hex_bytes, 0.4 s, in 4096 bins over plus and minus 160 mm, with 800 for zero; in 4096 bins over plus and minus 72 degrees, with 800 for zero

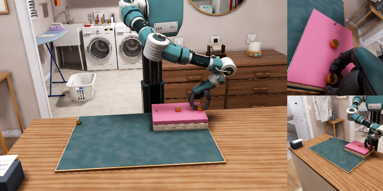R 242 532 1089, -1 100 0, -96 -1 28, 34, tips 15 22 124, 24 71 126, 6 71 125, -10 40 66, -21 39 59. Base. Camera 1495, -2 39 92, 100 4 0

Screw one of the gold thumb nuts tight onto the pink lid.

8008097F6800800800AB37FD8208008067D98007FE7DC800800800800800800800800800800
